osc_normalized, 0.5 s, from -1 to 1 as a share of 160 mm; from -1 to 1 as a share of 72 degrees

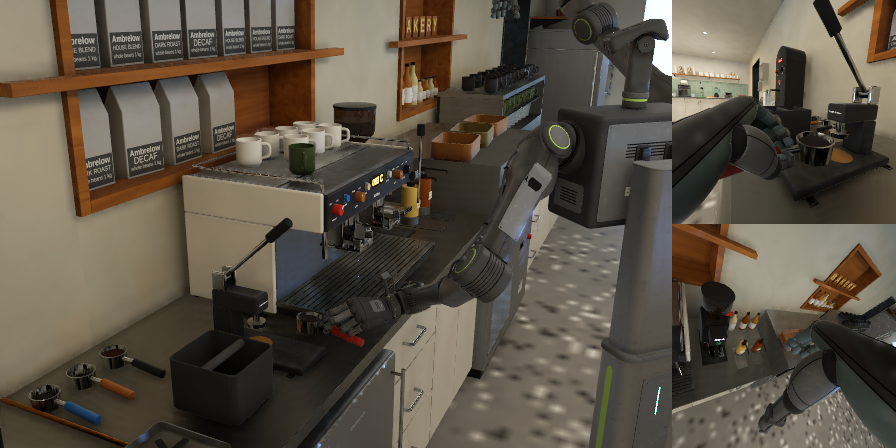R 699 8 883, 0 0 -100, 100 0 0, 114, tips 18 -13 147, 25 124 148, 5 125 149, -15 125 145, -33 123 122. L 139 830 93, 31 75 -58, 56 -64 -53, 7, tips 17 -43 147, 28 -69 148, 7 -67 148, -12 -51 67, -26 -50 60. Camera -1355 1319 892, 90 -31 -31, -32 -95 0

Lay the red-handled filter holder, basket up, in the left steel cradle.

[0.000, 0.000, 0.000, 0.000, 0.000, 0.000, -1.00, 0.000, 0.000, 0.000, 0.000, 0.000, 0.000, 0.000, 0.000, 0.000, 0.000, 0.000, 0.000, 0.000, 0.000, 0.000, 0.358, -0.532, 0.316, -0.029, 0.037, -0.065, 1.00, 0.000, 0.000, 0.000, -0.001, 0.006, -0.003, 0.000, 0.000, 0.000, 0.000, 0.000, 0.000, 0.000, 0.000, 0.000]
